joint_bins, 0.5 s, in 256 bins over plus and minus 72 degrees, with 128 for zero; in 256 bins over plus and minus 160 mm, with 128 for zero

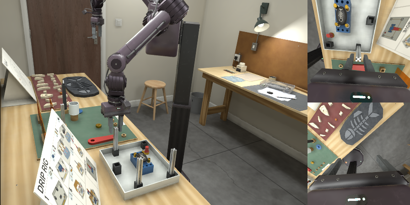R joints 134 31 -128 97 -73 35 149, 504 -182 393, 0 0 -100, 0 -100 0, 110. L joints 47 118 -94 108 -43 6 27, 169 582 139, 0 0 -100, 81 59 1, 30. Torso joints 893. Base. Camera -58 1468 655, 8 -92 -39, -99 -12 8

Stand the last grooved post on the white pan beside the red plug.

128 128 128 127 128 128 128 255 129 120 156 136 101 126 146 69 128 128 128 128
